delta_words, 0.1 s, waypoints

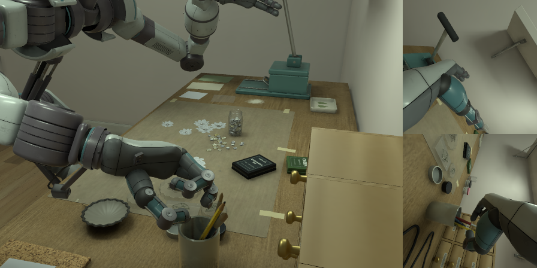R -3 322 457, 67 42 -60, 68 -3 73, 16, tips 24 33 134, 25 84 136, 9 54 92. L 199 86 1325, 37 20 -91, -87 -26 -41, 119, tips 21 13 152, 30 -130 154, 6 -130 154. Camera 451, 0 39 92, 100 0 0

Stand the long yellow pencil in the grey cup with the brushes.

R left 1 up 1 close 1t500500500i500500500m500500500 L right 0
